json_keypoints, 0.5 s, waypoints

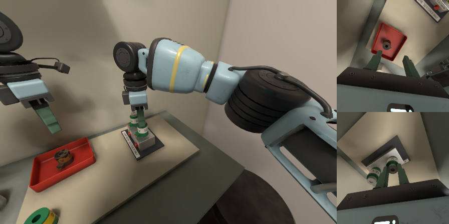R 591 17 132, 0 0 -100, -100 -9 0, 24. L 551 254 181, -1 0 -100, -71 -71 1, 58. Base. Camera 246 -17 365, 85 -16 -51, -19 -98 0
{"right": {"points": [591.1, 16.2, 251.9, 613.2, 18.7, 132.0, 569.2, 14.5, 131.9]}, "left": {"points": [551.8, 253.8, 301.4, 523.3, 226.1, 181.6, 578.4, 281.5, 181.1]}, "base": [0.0, 0.0, 0.000]}

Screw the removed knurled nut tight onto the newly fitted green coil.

{"right": {"points": [590.7, 16.0, 252.7, 601.1, 2.2, 132.7, 581.1, 30.1, 132.6]}, "left": {"points": [551.8, 253.8, 301.4, 523.6, 225.7, 181.7, 577.8, 281.9, 181.1]}, "base": [-0.1, -0.3, 0.000]}
